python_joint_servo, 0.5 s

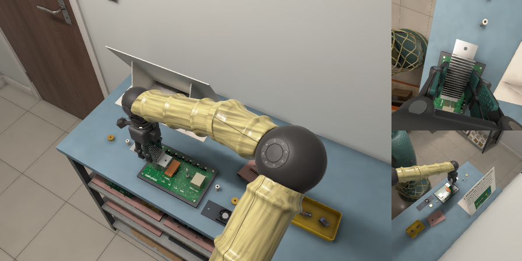R joints 133 21 52 106 -54 -65 -10, 679 -4 115, 0 0 -100, 96 -30 0, 43. Torso joints 524. Base. Camera 129 -306 997, 59 15 -79, 22 -98 -3
arm.servo_j([2.318, 0.371, 0.903, 1.854, -0.942, -1.131, -0.173])
arm.gripper.move(0.043)
torso.move(0.524)
base.move(0.000, 0.000, 0.000)

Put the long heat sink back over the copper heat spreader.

arm.servo_j([2.347, 0.484, 0.846, 1.918, -0.983, -1.139, -0.224])
arm.gripper.move(0.038)
